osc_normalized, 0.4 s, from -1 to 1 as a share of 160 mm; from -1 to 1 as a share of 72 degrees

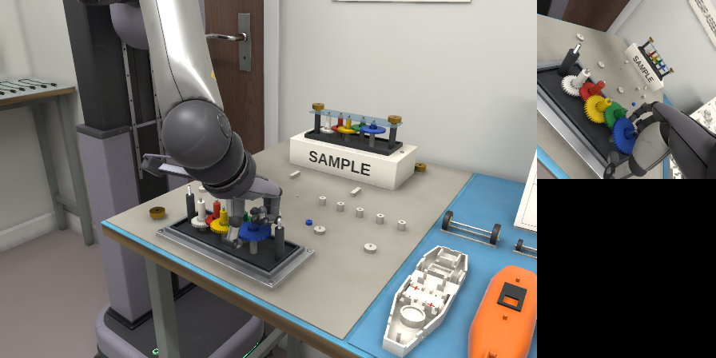R 504 -259 36, 3 2 -100, -1 100 2, 36, tips 13 6 94, 13 73 94, 6 37 57, -8 35 50. Base. Camera 822 -649 342, -55 73 -40, 80 60 0

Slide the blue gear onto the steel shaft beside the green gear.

[0.008, 0.068, 0.235, 0.001, 0.001, 0.007, 0.48, 0.006, 0.075, -0.019, 0.001, -0.082, -0.020, -0.001, -0.001, 0.034, 0.000, -0.009, 0.027, 0.000, 0.000, 0.000]
